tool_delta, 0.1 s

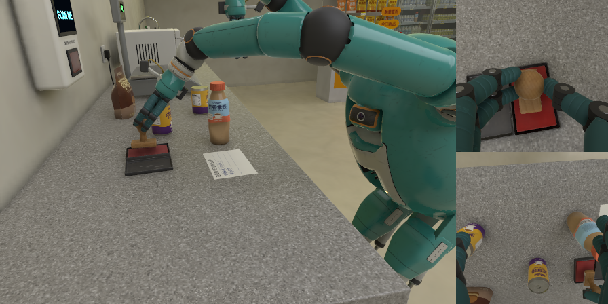R 20 91 977, 0 100 0, 18 0 -98, 126, tips 0 -75 146, 12 74 147, -12 74 147. L -218 232 753, -65 76 -5, -5 2 100, 20, tips 0 18 144, 12 -19 146, -12 -20 146. Camera 325, -1 39 92, 100 3 0

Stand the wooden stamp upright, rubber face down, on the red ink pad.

R500500500 L499500500500500500485t500470484i500524490m500525489
